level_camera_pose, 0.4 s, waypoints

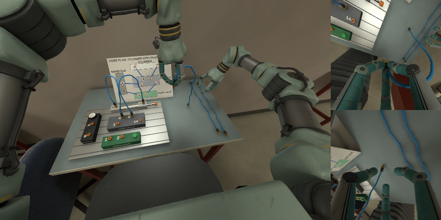R 243 442 574, -42 91 2, 57 28 -78, 44, tips 0 -30 147, 26 15 146, -26 15 146. L 35 245 370, 14 99 1, 41 -7 91, 8, tips 0 13 146, 9 -5 146, -10 -6 146. Base. Head -10 48. Camera 574, 0 75 67, 100 0 0
R561611393458591502557528422044t500500500i500500500m500500500 L509561342514599501541493591008t500500500i500500500m500500500 B500500500 E500500

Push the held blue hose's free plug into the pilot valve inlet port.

R559613394459591501563529428044i501500500m499500500 L509563343514599501541493591000t500485492i481510487m519512487 B501500500
